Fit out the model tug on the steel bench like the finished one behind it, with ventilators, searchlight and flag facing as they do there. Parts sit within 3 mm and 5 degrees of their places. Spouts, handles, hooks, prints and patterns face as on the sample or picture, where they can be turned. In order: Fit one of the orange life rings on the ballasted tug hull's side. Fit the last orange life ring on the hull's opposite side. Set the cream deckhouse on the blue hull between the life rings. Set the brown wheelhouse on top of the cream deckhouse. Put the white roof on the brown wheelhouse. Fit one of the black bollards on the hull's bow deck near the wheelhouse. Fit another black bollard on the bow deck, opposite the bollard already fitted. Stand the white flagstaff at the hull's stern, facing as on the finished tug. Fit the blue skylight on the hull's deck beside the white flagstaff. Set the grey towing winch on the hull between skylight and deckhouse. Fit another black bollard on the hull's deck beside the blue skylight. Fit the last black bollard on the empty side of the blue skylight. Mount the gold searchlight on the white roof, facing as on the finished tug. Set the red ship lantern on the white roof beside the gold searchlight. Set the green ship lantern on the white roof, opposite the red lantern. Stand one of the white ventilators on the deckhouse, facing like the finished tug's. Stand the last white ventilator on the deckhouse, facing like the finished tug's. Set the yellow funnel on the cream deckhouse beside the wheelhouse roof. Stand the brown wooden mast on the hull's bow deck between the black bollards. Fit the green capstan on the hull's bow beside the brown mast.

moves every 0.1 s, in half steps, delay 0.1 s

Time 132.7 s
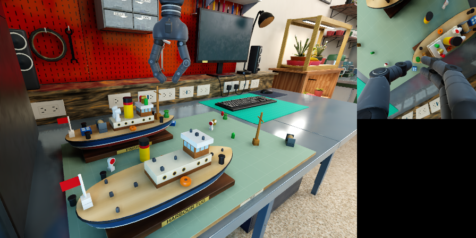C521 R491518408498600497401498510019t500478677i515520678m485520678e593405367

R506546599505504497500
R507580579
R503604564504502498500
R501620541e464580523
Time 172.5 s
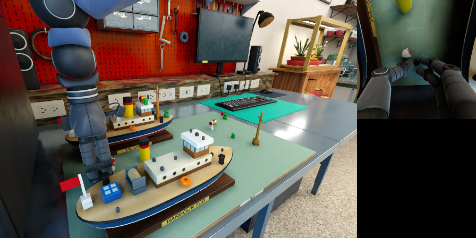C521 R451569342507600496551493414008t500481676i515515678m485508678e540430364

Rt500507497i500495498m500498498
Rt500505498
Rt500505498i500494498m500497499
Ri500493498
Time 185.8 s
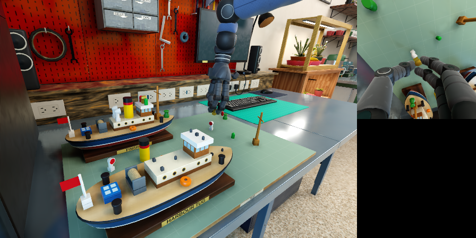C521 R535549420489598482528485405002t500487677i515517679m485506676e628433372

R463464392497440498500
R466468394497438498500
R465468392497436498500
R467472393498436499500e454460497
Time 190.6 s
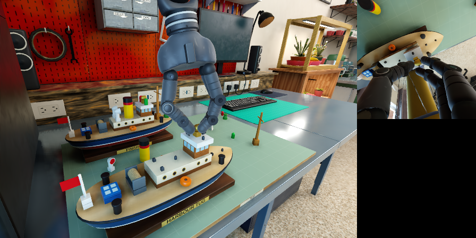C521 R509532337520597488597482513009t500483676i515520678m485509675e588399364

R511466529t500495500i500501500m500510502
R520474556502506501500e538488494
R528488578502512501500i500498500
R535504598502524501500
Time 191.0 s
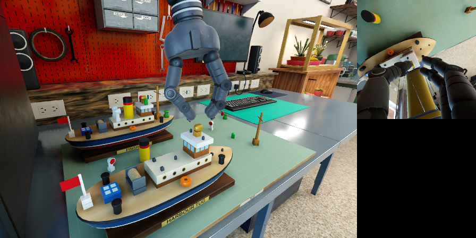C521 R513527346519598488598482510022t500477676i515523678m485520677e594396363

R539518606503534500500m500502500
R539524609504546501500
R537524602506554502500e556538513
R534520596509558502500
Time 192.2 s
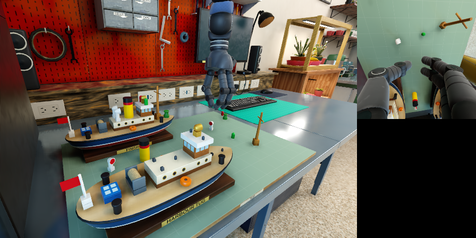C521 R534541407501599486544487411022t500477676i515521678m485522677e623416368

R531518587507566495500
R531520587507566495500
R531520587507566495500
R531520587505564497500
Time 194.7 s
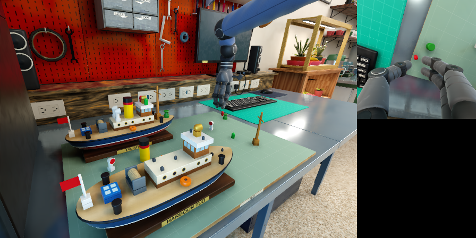C521 R557560472498600493437493422022t500477676i515521678m485522677e599445378

R502510494
R502522494
R502532494
R502534494
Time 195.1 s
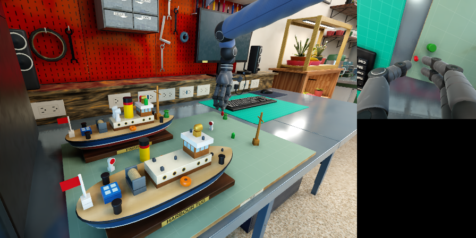C521 R557563472498600493437493422022t500477676i515521678m485522677e600446378

R501530496
R498516496
R499508494
R501500496
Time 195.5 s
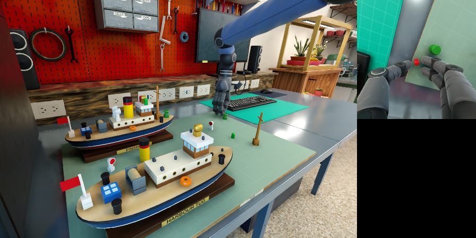C521 R557569472498600493437493422022t500477676i515521678m485522677e599450378

R501498496
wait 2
Rt500504500i500496500m500496500
hold
Rt500504500i500496500
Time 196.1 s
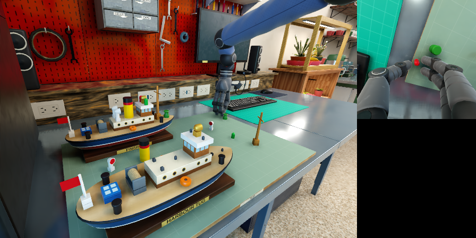C521 R558570472498600493437493422019t500478676i515520678m485520678e599451378

Rt500504500i500496500m500496500
Rt500504500i500496500
Rt500504500i500496500m500496500
Rt500504500i500496500m500496500
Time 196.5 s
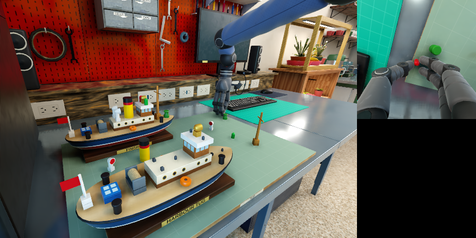C521 R558570472498600493437493422010t500483676i515515678m485516678e599451378

Rt500504500i500496500
Rt500499500i500501500m500496500
Rm500496501
hold
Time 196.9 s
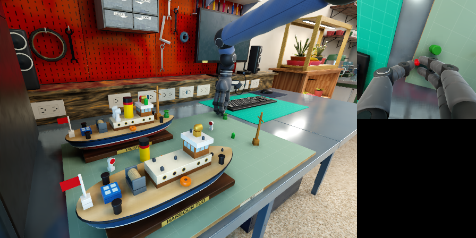C521 R558569472498600493437493422006t500485677i515515678m485512678e599451378

Rm500495500
Rt500502499i500498499m500499499
Rt500506498i500495498m500497498
Rt500507498i500494498m500497498
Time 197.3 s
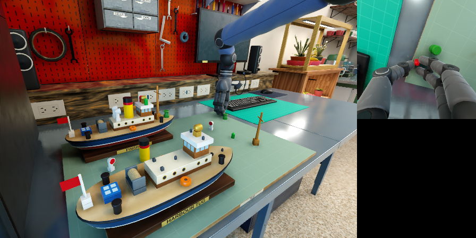C521 R558570472498600493437493422004t500484676i515515678m485508678e599451378

hold
hold
Ri500494498
hold
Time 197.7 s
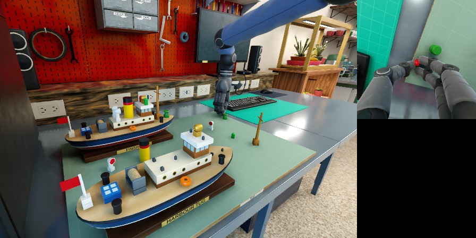C521 R558570472498600493437493422001t500486676i515514678m485506676e599451378

hold
R499488494t500505498
R499478494
R497460488e488482499
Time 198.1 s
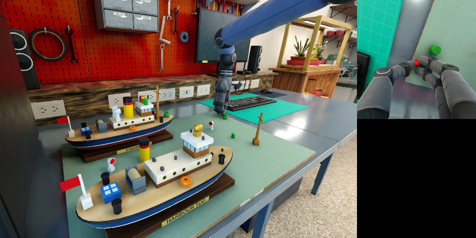C521 R558569471498600493437493422000t500487676i515514678m485506676e600450378

R493446474
R479430446501502498500
R469428417498506499500
R460434392498508499500
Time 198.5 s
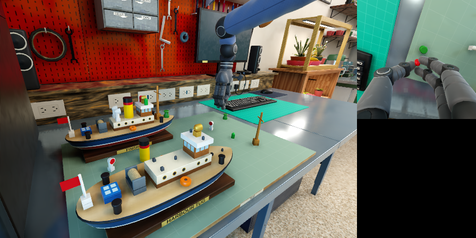C521 R555558464499600494436494423000t500487676i515514678m485506676e606442377

R454448377498512499500
R450460372497518500500e560480486
R449466371497522500500e550480485
R449470371497524500500e535466484
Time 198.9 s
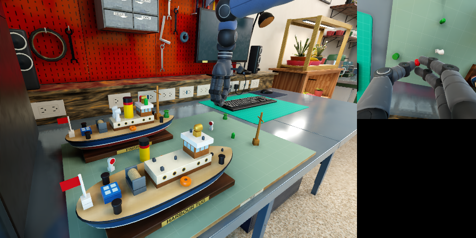C521 R545548440498600494428495430000t500487676i515514678m485506676e622433373

R449472371497524500500e525470487
R450472369496524502500e522488492
R450472369496524502500e519500495
R450472372497526500500e507488495
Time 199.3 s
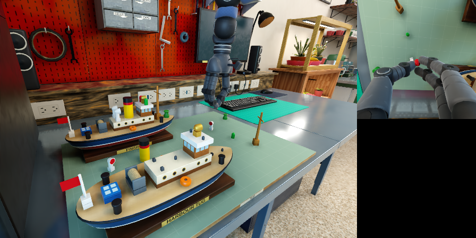C521 R535543413497600494418494444000t500487676i515514678m485506676e630427370

R449472374497526500500e492470494
R446472371496526502500e489470494
R447470367496526502500e487480497
R448472368497522500500e485494503
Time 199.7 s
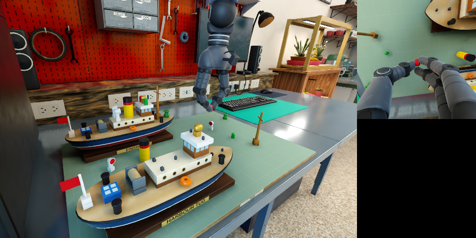C521 R525537387495600494409493460000t500487676i515514678m485506676e630421368

R449472371497520500500e473492505
R449474371497516500500e465488506
R451474378497512500500e461486505
R459478397497508500500e463490504
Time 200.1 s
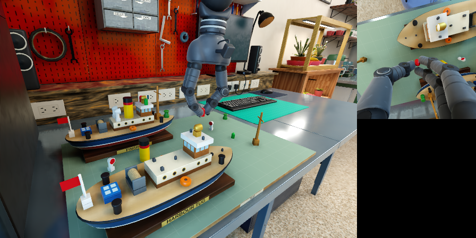C521 R515532361494600495404493472000t500487676i515514678m485506676e624418369

R467486418497504500500e471494505
R478494444e478500506
R484502462e483504505
R490506477
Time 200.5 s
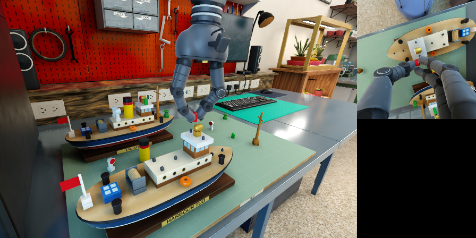C521 R509530346494600494403493475000t500487676i515514678m485506676e617415369

R494508485
hold
hold
hold
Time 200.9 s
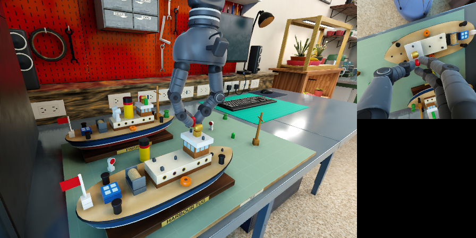C521 R508531344494600494403493475000t500487676i515514678m485506676e614416370

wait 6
R498498499
hold
hold
hold
R498500496
R497502498
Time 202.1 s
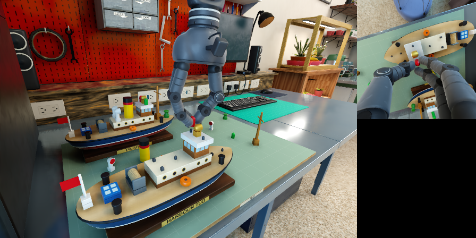C521 R508531345494600494403493475000t500487676i515514678m485506676e614416370

R497504498
R497504498
R497504498
R498504499
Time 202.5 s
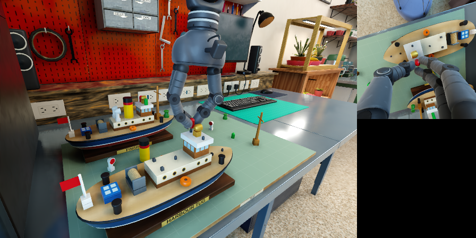C521 R507533345494600494403493475000t500487676i515514678m485506676e614417370

R500506497
R500506497
R500508497
R500508497
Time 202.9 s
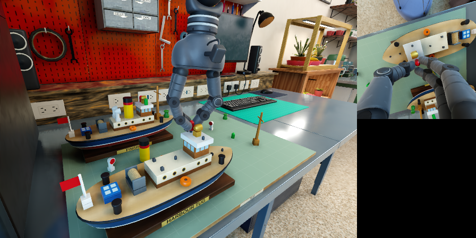C521 R507534345494600494403493475000t500487676i515514678m485506676e614418371

R500510497
R500510497
hold
R498508496
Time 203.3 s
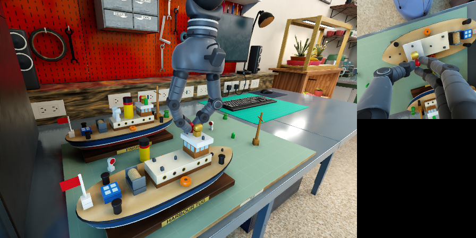C521 R507535345494600494403493475000t500488675i515514678m485506676e613419371

hold
hold
Rt500502500i500492498
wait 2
R498504496t500501500i500496499
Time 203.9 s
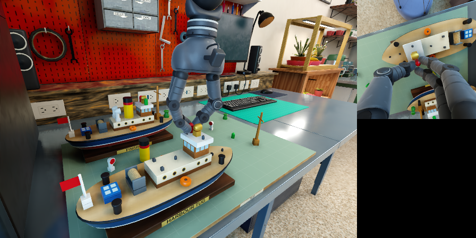C521 R507536345495600494403493475000t500488675i515514678m485506676e613419371

R500500497t500501500i500501500
R500498497t500499500i500502500m500502500
R500494497t500497500i500503500m500503500
R498486496t500495500i500503499m500505500
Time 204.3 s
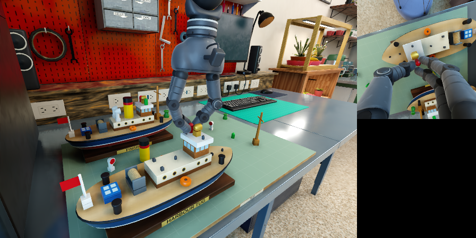C521 R507535345494600494403493475001t500488675i515516678m485506676e613419371

R498478496t500493501i500505500m500511501
R497472495m500511502
R493472492t500496501i500502500e499484494
R487478487m500505501e491482495
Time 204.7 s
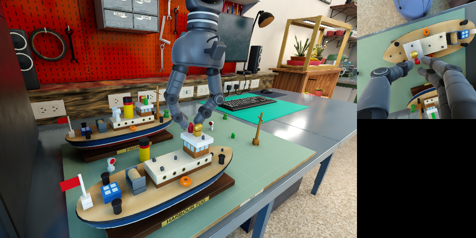C521 R507532345494600494403493475014t500481676i515520678m485515677e614417370

R480484484t500498500e483490499
R477490484m500502500
R480498487t500499500
R487504490
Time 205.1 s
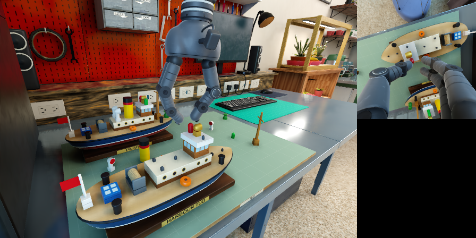C521 R504529342494600494403493475019t500478676i515521678m485520678e610414370

R495506493
R500508497
R501510496
hold
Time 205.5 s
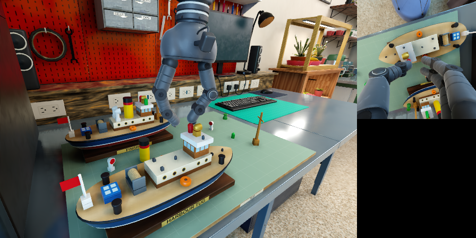C521 R502530342494600494403493475020t500478676i515521678m485520678e608415370

hold
R497502498t500501501
R498498496t500501501
R498498496
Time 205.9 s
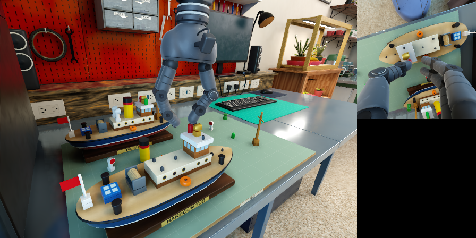C521 R502530342495600494403493475021t500477676i515521678m485520678e608415370

hold
hold
R498492496
R501482498t500502500
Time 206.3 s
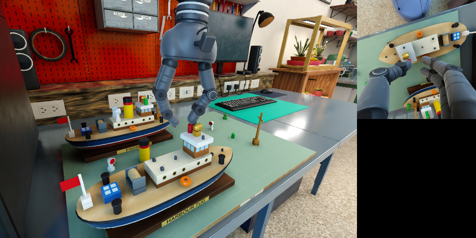C521 R502530342495600494403493475021t500477677i515521678m485520678e608415370

R508472509
R520470523502498501500t500500499
R534484542500492500500e549496493
R547504557500484500500t500499500e556508493
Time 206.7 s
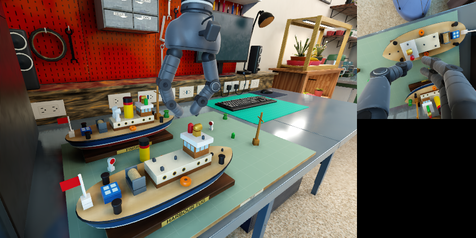C521 R505525345494600494404493474019t500479677i515521678m485520678e612413369

R555524569501472498500e561520497
R561536578501458498500e557530499
R562542577501446498500e547528499
R557542573501440498500e540520498
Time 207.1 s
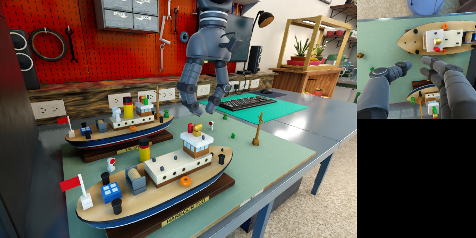C521 R517531360496600492413492452020t500478677i515521678m485520678e623416368

R555542569503436500500e531516496
R554540568503436500500e527518498
R557540570503436500500e524518499
R556540572501438498500e517516501
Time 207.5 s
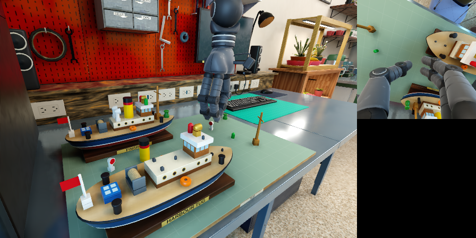C521 R529540376499600491443492418020t500478677i515521678m485520678e631419368

R556540572501438498500e513512500
R556542572503438500500e513512500
R557540573503446500500
R554540570503458500500
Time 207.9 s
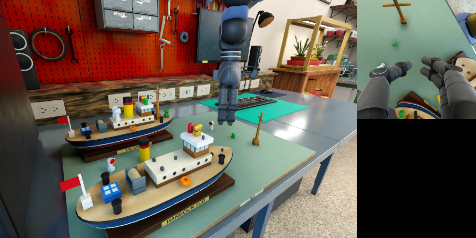C521 R541549391503600492483492402020t500478677i515521678m485520678e634422367

R547536560503472500500
R537530547503484500500
R523524528
R513518515503498500500e498510503
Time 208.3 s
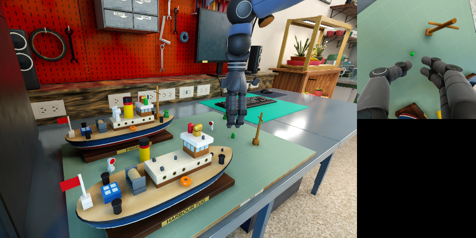C521 R551557403504600493501493400020t500478677i515521678m485520678e637425368

R507512508
R503508502
R501506498
R500500497500500500500
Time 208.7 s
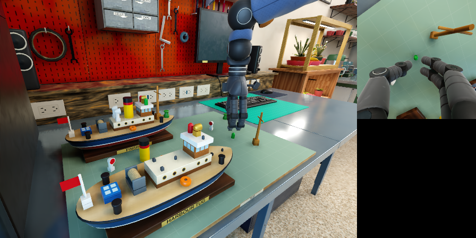C521 R552560405504600494501494400020t500478677i515521678m485520678e637427368

R498496499
hold
hold
hold
R500506497
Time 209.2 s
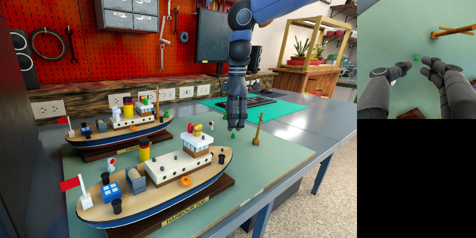C521 R552561406504600493501493400020t500478677i515521678m485520678e637427368

R501518496e502534507
R501534496e505550509
R501542496e503548510
R500532497
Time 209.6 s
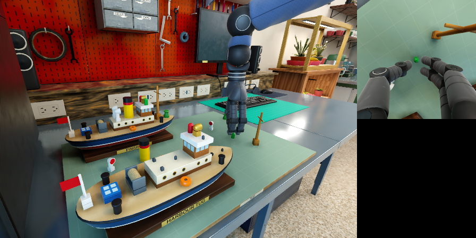C521 R552566405504600493501493400020t500478677i515521678m485520678e638432369

R497516498
R497504498
hold
hold
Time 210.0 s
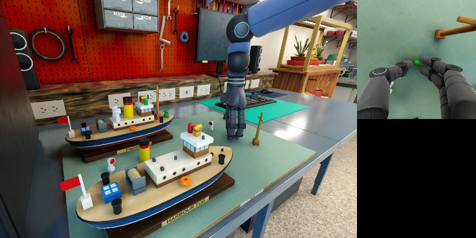C521 R552570405504600494501494400020t500478677i515521678m485520678e637435370

Rt500505500i500496500m500495500
hold
Rt500505500i500496500
Rt500506499i500496500m500495500
Rt500506499i500496500m500495500
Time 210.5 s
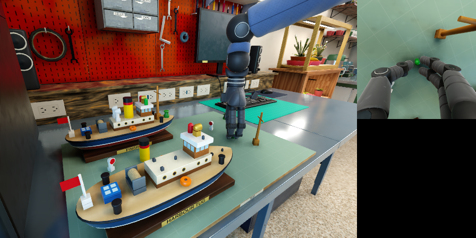C521 R552570406504600494501494400014t500481677i515518678m485517678e637435370

Rt500506500i500496500m500495500
Rt500502500i500499500m500495500
Rt500499500i500501500m500495500
Rt500503498i500498499m500499499
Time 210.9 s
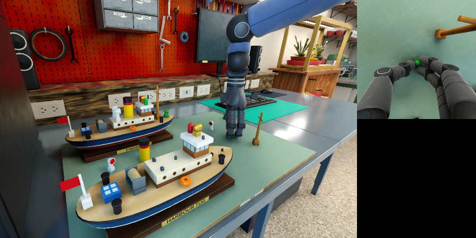C521 R552570406504600494501494400005t500486677i515515678m485511678e637435370

Rt500506498i500495499m500499499
Rt500508497i500493498m500498498
hold
Ri500493497
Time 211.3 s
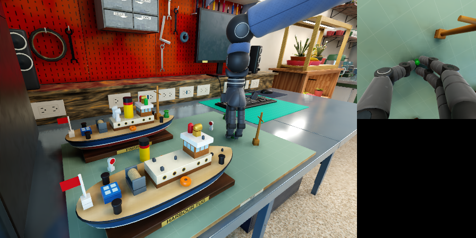C521 R552570405504600494501494400001t500488676i515515678m485508677e637435370

hold
hold
R496492492
R492486484500498500500
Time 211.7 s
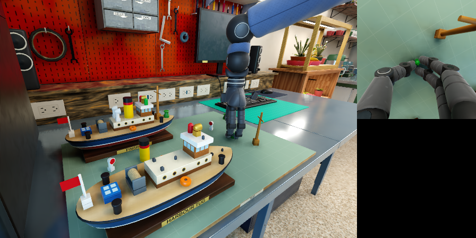C521 R552570405504600494501493400000t500488676i515515678m485507676e637435370

R483474469500496500500
R476466453500492500500
R465452434500482500500
R459442420500468500500e482462496
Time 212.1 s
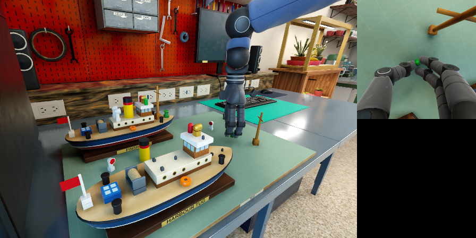C521 R549566400504600494504494400000t500488676i515515678m485507676e637433369

R454436416500454500500e474456497
R453436415500442500500e468458498
R453438415498436499500e463456499
R454438416498432499500e460454496
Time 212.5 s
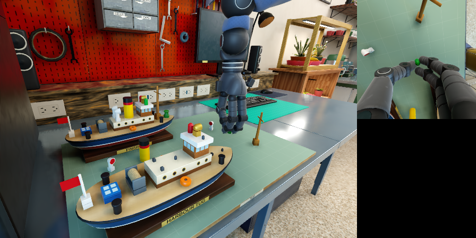C521 R540554384505600496534495406000t500488676i515515678m485507676e633424368

R456440417498432499500e458454495
R457440418498434499500e459454494
R456438417498434499500e458452492
R454440416498432499500e456452491
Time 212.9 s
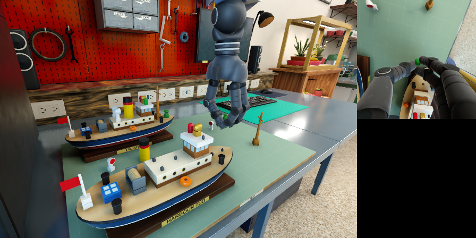C521 R531542367507600499573494432000t500488676i515515678m485507676e624414367

R453440415498436499500e455452490
R452440412497442500500e454452487
R451446411497452500500
R452458412498466499500
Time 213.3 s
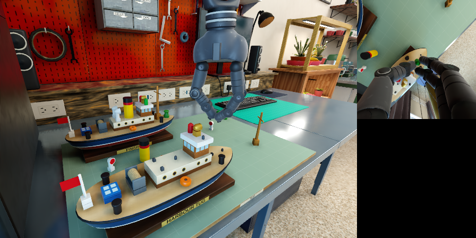C521 R522529350507600503596494473000t500488676i515515678m485507676e613402365

R458480424500480500500t500504499i500492497
R467502438499490502500
R481520462
R492526481e481518508
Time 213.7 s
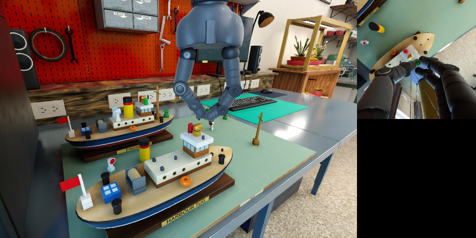C521 R513525334507600504599494490001t500488676i515515678m485507676e601397363

R498522493
R498514496
R498506496
hold
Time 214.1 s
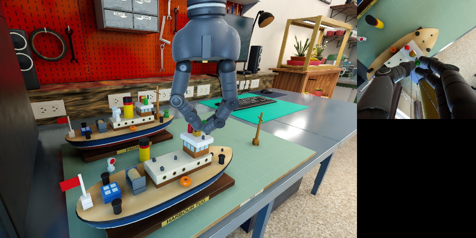C521 R512530332506600503599494490001t500488676i515515678m485507676e598400365

R500498497
R500498497
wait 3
R500500497
R500504497
